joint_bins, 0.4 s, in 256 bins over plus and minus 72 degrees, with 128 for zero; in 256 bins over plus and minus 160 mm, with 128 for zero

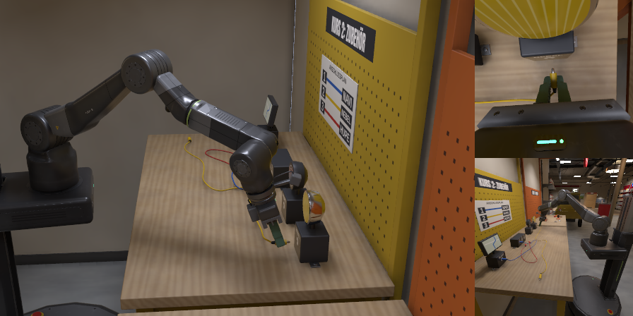R joints 41 67 39 13 59 -39, 626 -523 50, 34 -4 -94, -13 -99 -1, 12. Torso joints 475. Base. Camera 252 -1690 744, 21 91 -37, 98 -22 1

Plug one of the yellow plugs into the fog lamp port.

128 129 126 128 129 128 0 128 128 128 128
